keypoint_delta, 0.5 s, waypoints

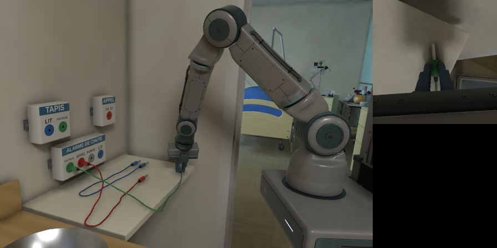R -6 392 1010, -8 91 42, 98 0 18, 14. Base. Camera 408, 1 20 98, 100 -5 0

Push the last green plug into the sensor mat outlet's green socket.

R490480490513500502487500498 B501500499
